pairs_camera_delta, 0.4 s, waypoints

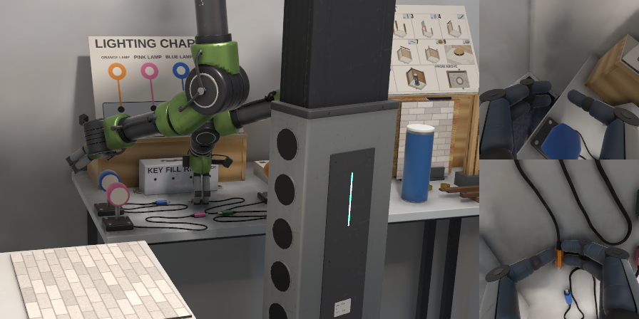R -107 116 2115, -4 97 25, 19 25 -95, 8, tips 0 -13 129, 12 12 131, -12 12 131. L -395 5 2011, -56 38 73, 61 -41 68, 21, tips 0 20 130, 12 -18 130, -12 -18 130. Base. Camera 644, 4 -97 -25

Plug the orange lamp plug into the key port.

R: position x=+1 y=+2 z=+0 rotation rx=+0.1 ry=-0.4 rz=+0.2 grip=-8 thumb thumb_x=+0 thumb_y=+18 thumb_z=-13 index index_x=+0 index_y=-14 index_z=-9 middle middle_x=+0 middle_y=-15 middle_z=-9 | L: position x=+0 y=+0 z=+0 grip=-1 thumb thumb_x=+0 thumb_y=+0 thumb_z=-1 index index_x=+0 index_y=-1 index_z=+0 middle middle_x=+0 middle_y=-1 middle_z=+0 | base forward=+1 left=+0 turn_left=+0.0
